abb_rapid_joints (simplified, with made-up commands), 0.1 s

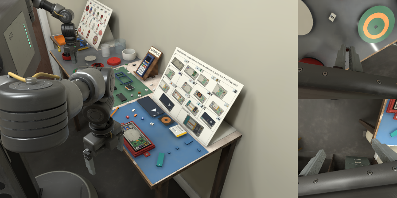R joints 110 51 -121 131 -70 0 -147, 400 -329 179, 0 0 -100, 73 69 0, 110. L joints 90 105 -124 111 -58 -12 -114, 192 614 40, 0 0 -100, -45 -89 0, 9. Torso joints 786. Base. Camera 457 -863 797, 11 80 -60, 99 -14 0
T_ROB_R: MoveAbsJ [109.8,50.7,-120.7,130.8,-70.4,-0.2,-146.5], v10, fine, tool0;
T_ROB_R: g_MoveTo 110.0;
T_ROB_L: MoveAbsJ [90.3,105.3,-124.0,111.1,-58.1,-11.7,-114.4], v10, fine, tool0;
T_ROB_L: g_MoveTo 9.4;
Set_torso [785.7];
Set_base [0.0,0.0,0.0];

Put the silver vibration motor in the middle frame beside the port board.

T_ROB_R: MoveAbsJ [109.7,50.6,-120.7,130.6,-70.3,-0.1,-146.6], v10, fine, tool0;
T_ROB_L: MoveAbsJ [90.1,104.2,-116.4,116.7,-66.2,-10.8,-108.6], v400, fine, tool0;
T_ROB_L: g_MoveTo 7.5;
